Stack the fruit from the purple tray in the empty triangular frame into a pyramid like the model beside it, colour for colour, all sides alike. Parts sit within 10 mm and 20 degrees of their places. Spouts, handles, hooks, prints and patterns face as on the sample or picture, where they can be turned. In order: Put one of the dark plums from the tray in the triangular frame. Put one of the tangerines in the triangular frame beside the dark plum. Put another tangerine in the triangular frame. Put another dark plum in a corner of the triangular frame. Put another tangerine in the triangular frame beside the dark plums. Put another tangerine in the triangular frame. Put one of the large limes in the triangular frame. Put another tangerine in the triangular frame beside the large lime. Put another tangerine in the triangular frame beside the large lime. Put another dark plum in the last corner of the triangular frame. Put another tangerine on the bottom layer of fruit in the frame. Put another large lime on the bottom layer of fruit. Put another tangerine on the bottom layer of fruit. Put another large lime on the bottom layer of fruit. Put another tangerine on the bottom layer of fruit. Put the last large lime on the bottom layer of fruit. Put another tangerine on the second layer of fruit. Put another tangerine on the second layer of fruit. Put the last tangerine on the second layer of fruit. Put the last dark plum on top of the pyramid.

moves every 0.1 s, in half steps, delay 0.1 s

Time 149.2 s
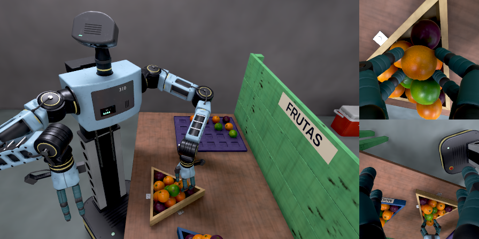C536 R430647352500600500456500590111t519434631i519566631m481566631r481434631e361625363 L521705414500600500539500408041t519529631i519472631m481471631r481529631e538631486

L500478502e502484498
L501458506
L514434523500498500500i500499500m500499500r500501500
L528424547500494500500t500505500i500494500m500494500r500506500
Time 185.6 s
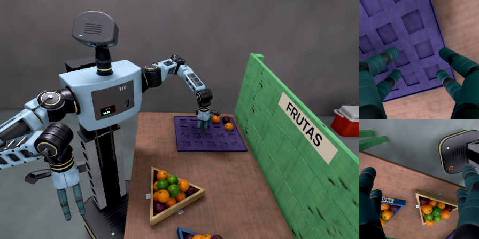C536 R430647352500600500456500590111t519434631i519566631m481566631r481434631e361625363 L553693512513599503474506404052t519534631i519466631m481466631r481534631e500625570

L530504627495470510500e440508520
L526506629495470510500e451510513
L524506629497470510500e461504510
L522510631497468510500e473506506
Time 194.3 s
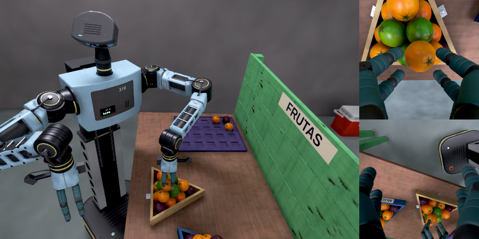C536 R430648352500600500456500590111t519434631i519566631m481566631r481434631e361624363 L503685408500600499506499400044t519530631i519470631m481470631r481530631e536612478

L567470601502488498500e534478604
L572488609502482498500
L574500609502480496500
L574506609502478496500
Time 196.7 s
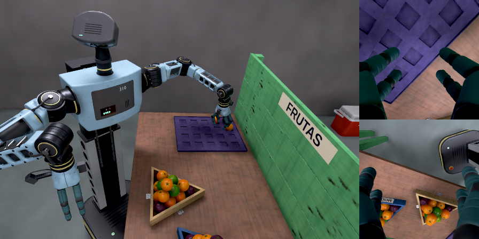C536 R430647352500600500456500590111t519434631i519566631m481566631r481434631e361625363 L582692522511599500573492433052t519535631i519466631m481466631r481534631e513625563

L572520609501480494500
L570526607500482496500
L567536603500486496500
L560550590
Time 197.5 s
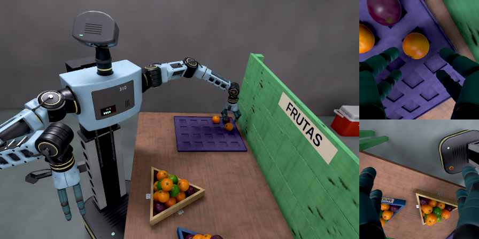C536 R430647352500600500456500590111t519434631i519566631m481566631r481434631e361624363 L602706550513599500582489443052t519535631i519466631m481466631r481534631e524622554

L498508504502500498500
hold
hold
L498498500
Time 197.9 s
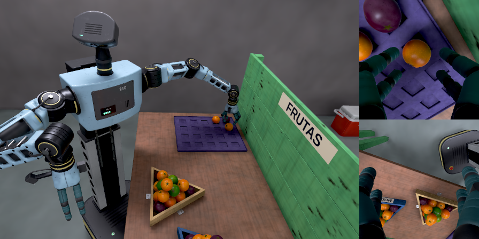C536 R430647352500600500456500590111t519434631i519566631m481566631r481434631e361624363 L602708550514599501582489443052t519535631i519466631m481466631r481534631e524622554

hold
hold
L496496498
hold
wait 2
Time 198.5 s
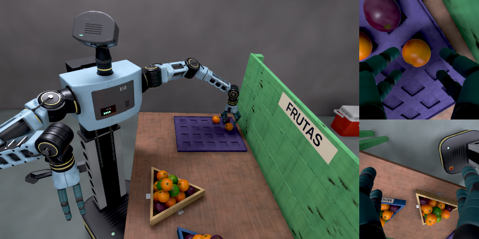C536 R430647352500600500456500590111t519434631i519566631m481566631r481434631e361624363 L602707550514599501582489443052t519535631i519466631m481466631r481534631e524622554

L496514500
L496530500t500496500i500503500m500504500r500497500
L498542502i500505500m500505500r500495500
L498542502i500503500m500503500r500497500
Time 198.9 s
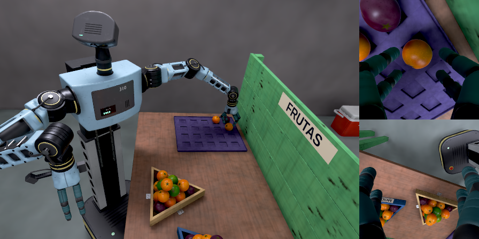C536 R430647352500600500456500590111t519434631i519566631m481566631r481434631e361624363 L601712549513599501582489443048t519532631i519468631m481468631r481532631e526622552

L498536502500500498500t500497500i500506500m500505500r500495500
L498528502t500500501i500501500m500501500r500499500
L498516500i500499500m500499500r500501500
Lt500501500i500498500
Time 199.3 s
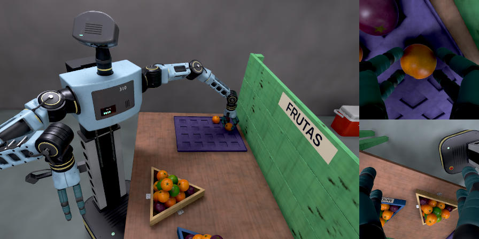C536 R430647352500600500456500590111t519434631i519566631m481566631r481434631e361624363 L602718550514599501581489443044t519531632i519470631m481470631r481530631e528623548

Lm500499500r500501500
Lt500494500i500505500m500505500r500495500
Lt500495500m500505500r500495500
Lt500495500i500505500m500505500r500495500
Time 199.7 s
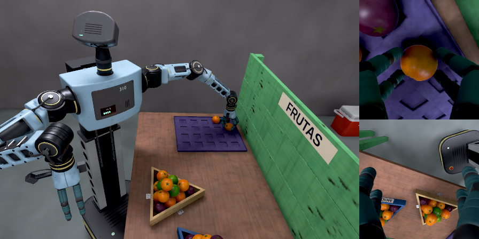C536 R430647352500600500456500590111t519434631i519566631m481566631r481434631e361624363 L602718550514599501581489443038t519527631i519473631m481472631r481527631e529623548

Lt500499500i500501500m500499500r500499500
Lt500496499i500505499m500505499r500495499
Lt500493498i500511497m500511497r500490497
L496494500t500493498
L496474500m500510498r500491498
L494450495
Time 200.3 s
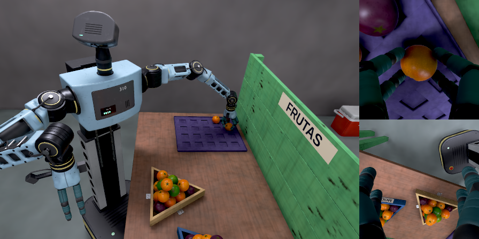C536 R430647352500600500456500590111t519434631i519566631m481566631r481434631e361624363 L602717550514599501581489443035t519525631i519474631m481474631r481526630e528623549

L486422483500500502500e464490545
L473404463e455486552
L459404440500502502500
L445416421
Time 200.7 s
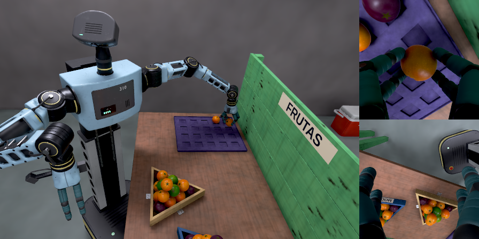C536 R430647352500600500456500590111t519434631i519566631m481566631r481434631e361624363 L598702544513599501581489443035t519525631i519474631m481474631r481526631e520621558

L437436406500504502500
L431452397500504504500
L428466393
L424474390499502506500
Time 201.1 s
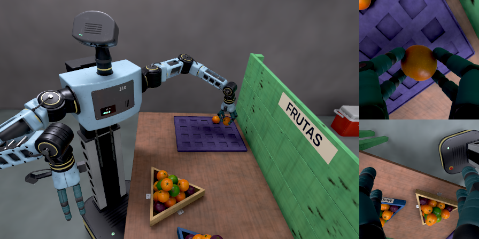C536 R430647352500600500456500590111t519434631i519566631m481566631r481434631e361624363 L585692524513599501580491441035t519525631i519474631m481474631r481526631e515619562

L424478388499502506500
L422480388499504506500e513504487
L424482388499504506500
L424482388497504506500
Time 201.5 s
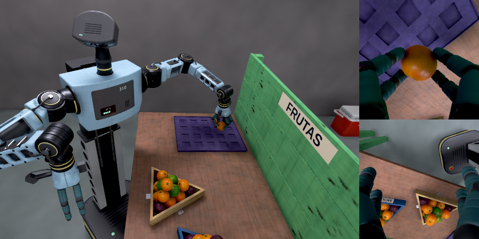C536 R430647352500600500456500590111t519434631i519566631m481566631r481434631e361624363 L574689507511599501580492440035t519525631i519474631m481474631r481526631e516619561

L424482388497504506500
L422482388499504506500
L422482388499504506500
L422482388499504506500
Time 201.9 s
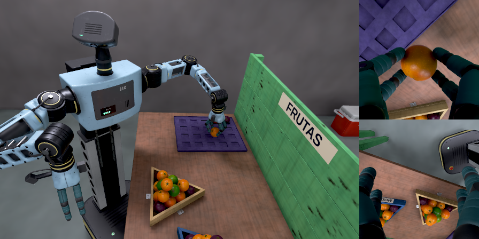C536 R430647352500600500456500590111t519434631i519566631m481566631r481434631e361624363 L561685487509600501579494438035t519525631i519474631m481474631r481526631e523619555

L424482390499504506500
L424482390497504506500
L424480390497504506500
L424480390497504506500e553492409
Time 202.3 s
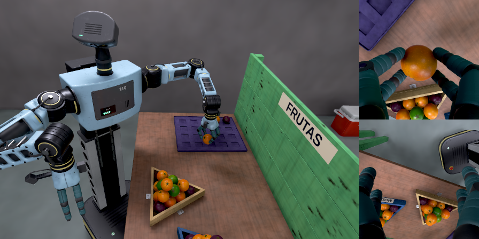C536 R430647352500600500456500590111t519434631i519566631m481566631r481434631e361624363 L547682465506600500577496436035t519525631i519474631m481474631r481526631e533619542

L424480392e548488398
Re504504498 L426480393500504504500e542486391
L426480391500504504500e535490387
L428482391499504506500e525490382
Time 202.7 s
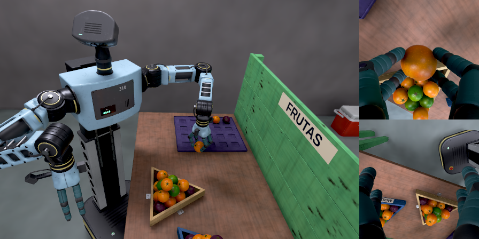C536 R430648352500600500456500590111t519434631i519566631m481566631r481434631e361625363 L535679448504600501576498435035t519525631i519474631m481474631r481526631e540617524

L426482391
L426486393498502504500
L426494393498502504500
L428506395498502504500
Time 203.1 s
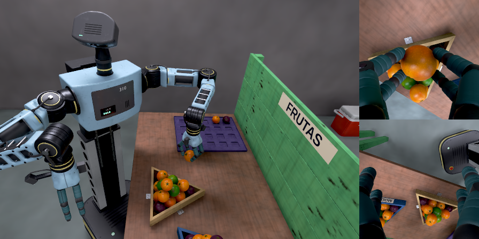C536 R430647352500600500456500590111t519434631i519566631m481566631r481434631e361625363 L523677428501600501575499434035t519525631i519474631m481474631r481526631e542616501

L437532406
L447558423498502502500
L468574455
L486574481
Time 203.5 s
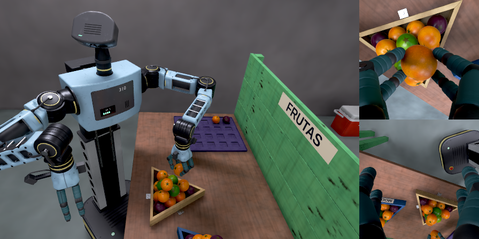C536 R430648351500600500456500590111t519434631i519566631m481566631r481434631e361625363 L513685413500600501574501433035t519525631i519474631m481474631r481526631e539620484

L498560498
L502544504
L500524504
hold
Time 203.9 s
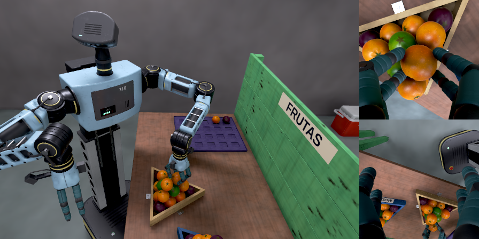C536 R430647352500600500456500590111t519434631i519566631m481566631r481434631e361624363 L512694413500600500574500433035t519525631i519474631m481474631r481526631e538624483

hold
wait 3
L502498504
L503498506
hold
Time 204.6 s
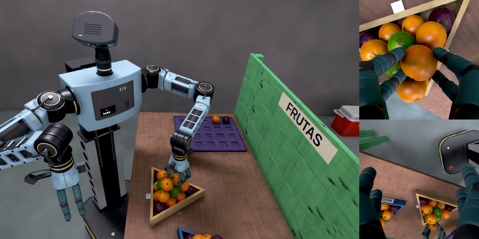C536 R430647352500600500456500590111t519434631i519566631m481566631r481434631e361625363 L512694413500600500574500433035t519525631i519474631m481474631r481526631e538624484

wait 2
L500500502t500496499i500507498m500507498r500494498
Lt500499500i500502500m500502500r500498500
Lt500501500i500499500m500499500r500501500
Lt500503500i500497500m500497500r500503500
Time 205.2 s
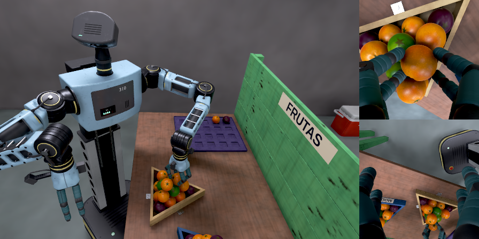C536 R430647352500600500456500590111t519434631i519566631m481566631r481434631e361625363 L513694413500600500574500433037t519526631i519473631m481473631r481527631e538624484

Li500497500m500497500
hold
L500496504t500501500m500499500r500501500
L500478504t500501500r500501500
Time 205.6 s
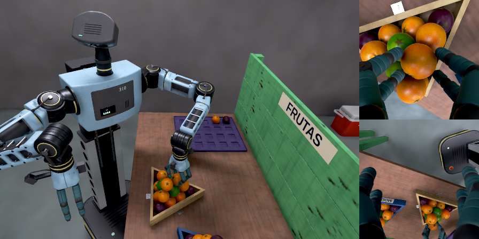C536 R430647352500600500456500590111t519434631i519566631m481566631r481434631e361625363 L513694413500600500574500433042t519529631i519471631m481470631r481529631e538624484

L501456508e504472504
L510434527500498500500t500501500e512462527
L523426554500496500500t500505500i500495500m500495500r500505500e517464556
L536440586500492500500
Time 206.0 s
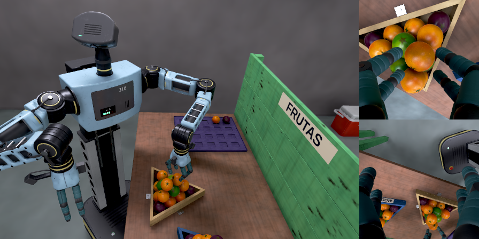C536 R430648351500600500456500590111t519434631i519566631m481566631r481434631e361625363 L514684417500600500575499434045t519531631i519470631m481469631r481530631e540619489

L548462609500488500500
L553484621502484500500
L554498626502482502500
L554508626502480502500
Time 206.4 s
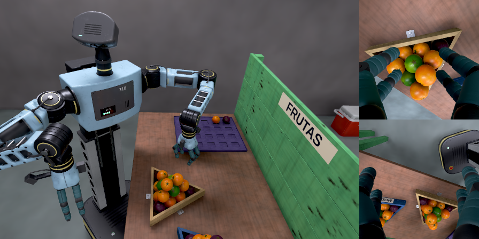C536 R430647352500600500456500590111t519434631i519566631m481566631r481434631e361625363 L523680436500600499580499441052t519534631i519466631m481466631r481534631e542617511

L554512626502480500500
L554516626502478500500
L552516625502478500500
L552516625502478500500
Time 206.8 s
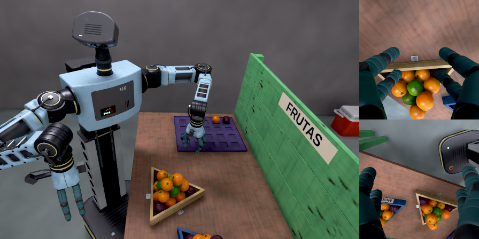C536 R430647352500600500456500590111t519434631i519566631m481566631r481434631e361625363 L534682461500600499588500453052t519534631i519466631m481466631r481534631e537619535

L554514626502480500500
L554514626502480500500
L554514626502480500500
L552516627502478498500
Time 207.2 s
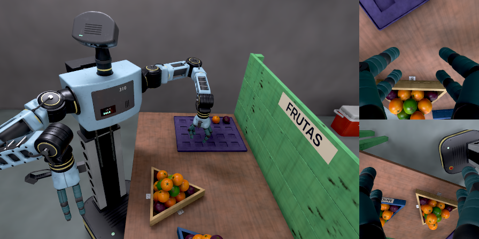C536 R430647352500600500456500590111t519434631i519566631m481566631r481434631e361625363 L543685480500600499593500463052t519534631i519466631m481466631r481534631e524619554

Re500500500 L552516625502478498500e423504567
L552516625502478498500e429508554
L553514623502480500500
L554514626502480500500
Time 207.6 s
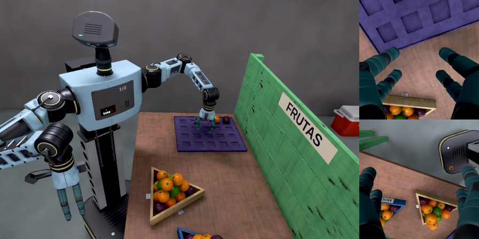C536 R430647352500600500456500590111t519434631i519566631m481566631r481434631e361625363 L552687502500600499597500475052t519534631i519466631m481466631r481534631e511620565

L554514626502478500500
L555514624502478498500e460500520
L553514623502478498500e468502515
L553514623502480498500e475504512
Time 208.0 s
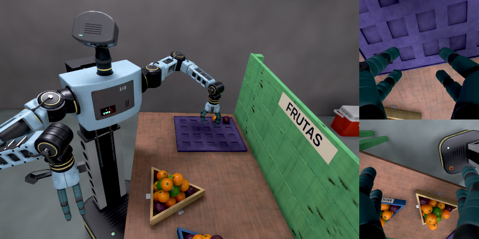C536 R430647352500600500456500590111t519434631i519566631m481566631r481434631e361625363 L562690523500600499599500488052t519534631i519466631m481466631r481534631e503620569

L553514623502480498500e485502507
L553516623502480498500e500502500
L553520623502480498500e506506497
L553524623502480498500
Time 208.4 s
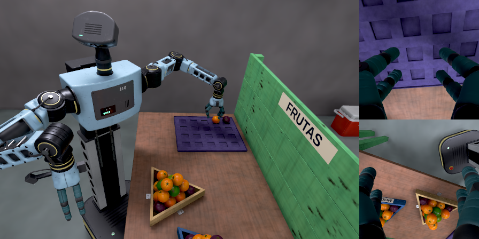C536 R430647352500600500456500590111t519434631i519566631m481566631r481434631e361625363 L573694548500600499600500502052t519534631i519466631m481466631r481534631e501620570

L553532619502482498500
L548544609502488498500
L541558594
L526560563502496498500
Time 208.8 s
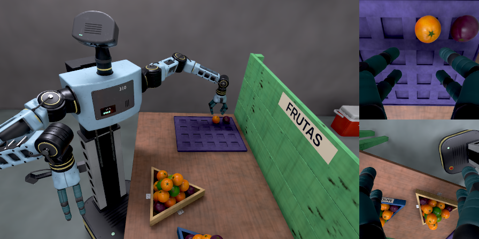C536 R430647352500600500456500590111t519434631i519566631m481566631r481434631e361624363 L581702566499600499600501509052t519534631i519466631m481466631r481534631e508621567

L513552533502498498500
L505532513
L500514504
hold
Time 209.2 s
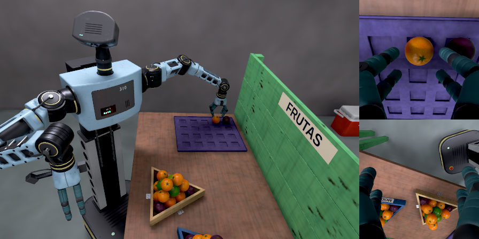C536 R430647352500600500456500590111t519434631i519566631m481566631r481434631e361624363 L582708569499600499600501510052t519534631i519466631m481466631r481534631e512622564

hold
hold
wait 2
L496498498
hold
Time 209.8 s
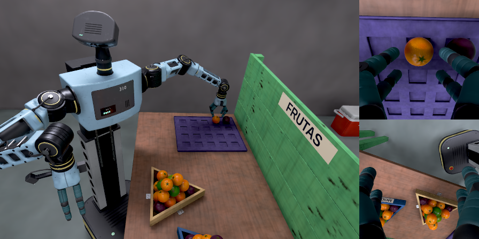C536 R430647352500600500456500590111t519434631i519566631m481566631r481434631e361624363 L582708569500600500600500510052t519534631i519466631m481466631r481534631e512622564

hold
hold
L498512500e504508496
L498526502i500501500m500501500e509510493
L498538502t500496500i500506500m500506500r500494500e511510489
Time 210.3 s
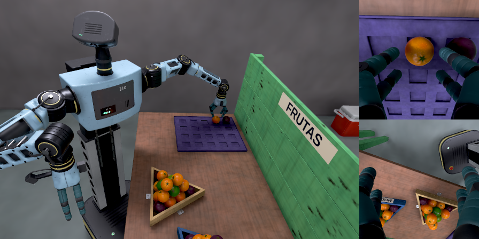C536 R430647352500600500456500590111t519434631i519566631m481566631r481434631e361624363 L582709569500600500600500510052t519534631i519466631m481466631r481534631e513623563

L498540502t500497500i500503500m500503500r500497500
L498534500t500496500i500505500m500505500r500495500
L498526500t499500500i500501500m500501500r500500501
Lt499500500i500499500
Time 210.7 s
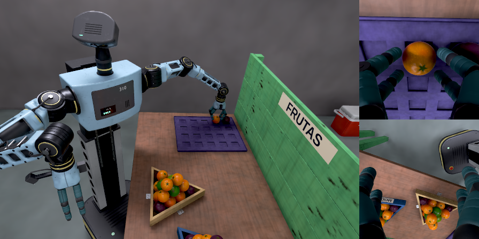C536 R430647352500600500456500590111t519434631i519566631m481566631r481434631e361625363 L582716569500600500600500510044t519531631i519470631m481470631r481530631e516624561

L498504502i500499500m500499500r500501500
hold
Lt500495500i500505500m500505500r500495500
Lm500505500
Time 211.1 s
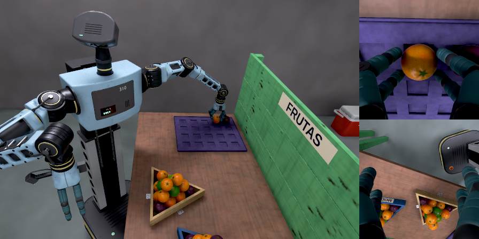C536 R430647352500600500456500590111t519434631i519566631m481566631r481434631e361625363 L582718569500600500600500510045t518531631i519470631m481470631r481531631e516625561

Lt501495500i500505500m500505500r500495500
Lt501500500i500505500m500500501r500495500
Lt500499500i500503500m500503500r500497500
Lt500495499i500508498m500508498r500493498
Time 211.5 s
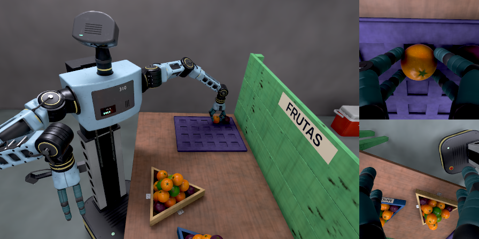C536 R430647352500600500456500590111t519434631i519566631m481566631r481434631e361625363 L582718569500600500600500510038t519528631i519473631m481472632r481526631e516625561

L496496500t500493498i500510497m500512497r500490497
L496476500m500510497
L496450496
L494422479500502500500
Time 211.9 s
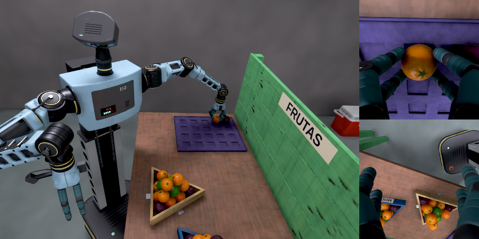C536 R430647352500600500456500590111t519434631i519566631m481566631r481434631e361625363 L582714568500600500600500510035t519526630i519475631m481475631r481525631e514624562

L490404457498502498500
L485406428498504496500
L479420406496506496500
L476440387494508495500
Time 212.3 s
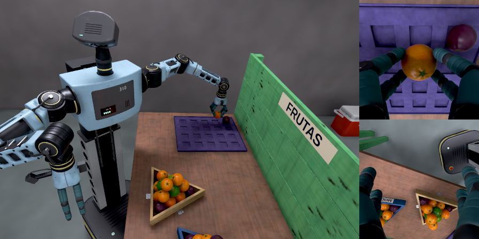C536 R430647352500600500456500590111t519434631i519566631m481566631r481434631e361625363 L581700560502600499600498508035t519526630i519475631m481475631r481525631e507620567

L473454377492508495500e483498508
L470466373493508493500e489504505
L468474372491510493500
L464478372491510493500
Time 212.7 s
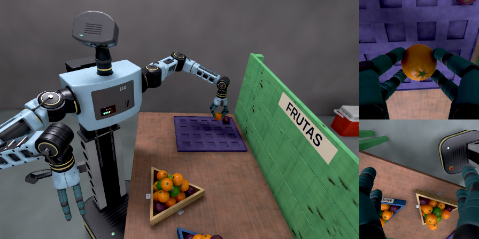C536 R430647352500600500456500590111t519434631i519566631m481566631r481434631e361624363 L576693538506600496600495503035t519526630i519475631m481475631r481525631e504620569

L462480372491510493500
L460480372491510493500e517500492
L456482373491510493500e521504488
L452482375491510493500e525504486
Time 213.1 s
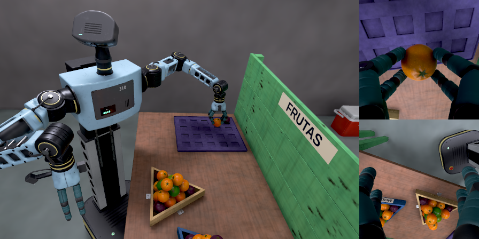C536 R430647352500600500456500590111t519434631i519566631m481566631r481434631e361624363 L570689516510599491599490497035t519526630i519475631m481475631r481525631e507620567

L447482377491510493500e532504479
L443482378493510493500e536500479
L439480382493510493500e541502472
L435480383493508491500
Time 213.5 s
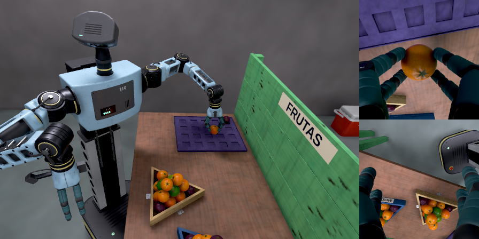C536 R430647352500600500456500590111t519434631i519566631m481566631r481434631e361624363 L562686494514598486599485492035t519526630i519475631m481475631r481525631e513620564

L432480387491508491500
L428482389491510491500
L424482392493510493500
L420480394493510493500
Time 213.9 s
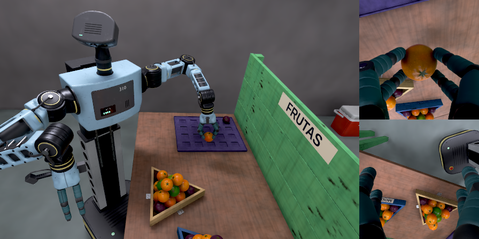C536 R430647352500600500456500590111t519434631i519566631m481566631r481434631e361624363 L550683474519596481597479488035t519526630i519475631m481475631r481525631e522619556

L417480398493510491500
L415482400493510491500
L413482401493510491500
L410482405493508491500e561492381
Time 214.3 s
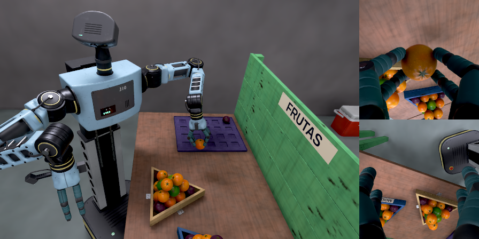C536 R430647352500600500456500590111t519434631i519566631m481566631r481434631e361624363 L536680455523595477595473483035t519526630i519475631m481475631r481525631e534619541

L408482407493508491500e550488370
L404484411493508491500
L402490412495510491500
L402496414495508493500i501509498m501509498r501491498
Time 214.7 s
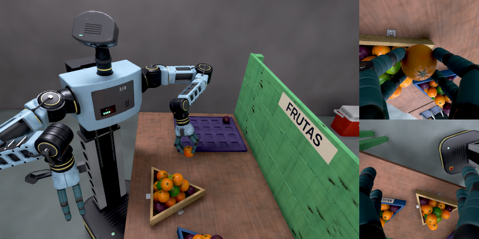C536 R430647352500600500456500590111t519434631i519566631m481566631r481434631e361625363 L517677436528592472592466479035t519526630i519475631m481475631r481525631e542617516

L401508416496506496500i501509498m501509498r501491498e499504345
Re500500500 L413534425496504498500i501509498m501509498r501491498e485516362
L427558439i501509498m501509498r501491498
L455574464i501509498m501509498r501491498
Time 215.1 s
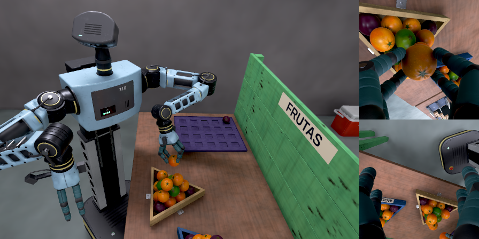C536 R430648352500600500456500590111t519434631i519566631m481566631r481434631e361624363 L502681421530591470590463477035t519526630i519475631m481475631r481525631e540620490

L479574488i501509498m501509498r501491498
L496560502i502509498m502509498r502491498
L501544506i502509498m502509498r502491498
Li502509498m502509498r502491498
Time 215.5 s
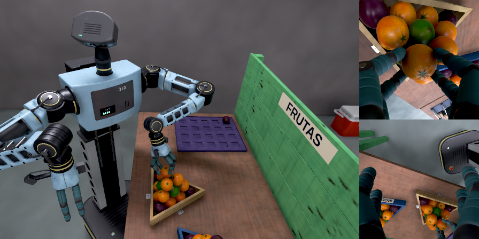C536 R430647352500600500456500590111t519434631i519566631m481566631r481434631e361624363 L499692419529591470590463477035t519526630i519475631m481475631r481525631e539626486

L500510502i502509498m502509498r502491498
Li502509498m502509498r502491498
Li502509498m502509498r502491498
Li502509498m502509498r502491498
